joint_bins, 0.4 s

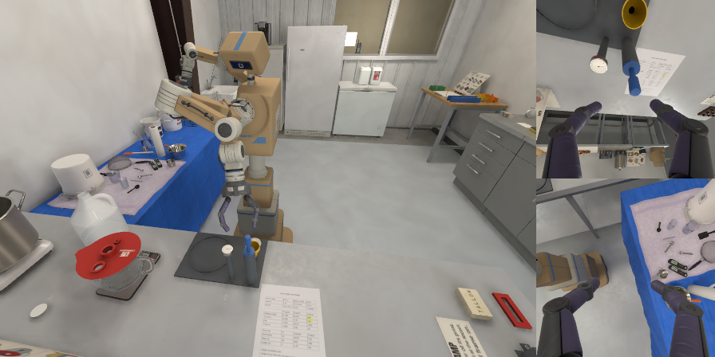R joints 122 23 -101 63 -83 37 154, 492 -186 427, 12 37 -92, 95 -32 0, 75, tips 0 -46 146, 0 45 147. L joints 133 46 68 126 56 -11 102, -73 681 284, -15 45 -88, -97 -26 3, 70, tips 0 44 146, 0 -43 146. Torso joints 646. Base. Camera -238 1173 807, 12 -82 -56, -99 -14 -1

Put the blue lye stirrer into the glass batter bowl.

128 127 127 127 128 129 127 150 128 128 128 128 128 128 136 139 120 132 134 115 120 141 128 128 128 128 128 128 128 128 128 128
